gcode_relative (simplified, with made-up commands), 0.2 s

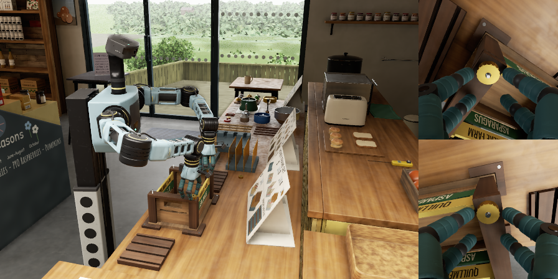R 367 -226 950, -8 3 -100, -42 -91 0, 31, tips 19 -23 131, 19 24 131, -19 23 131, -19 -23 131. L 430 13 950, -8 -3 -100, 31 -95 0, 32, tips 19 24 131, 19 -24 132, -19 -23 131, -19 23 131. Base. Camera 449 -1539 1676, 0 94 -35, 100 0 0

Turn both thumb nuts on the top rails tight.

T1 G91 G1 X0.5 Y-7.7 Z0.4 A0.1 B-0.1 C24.6 S31.2
T2 G91 G1 X4.9 Y-5.5 Z0.1 A-0.1 B0.2 C24.6 S32.0
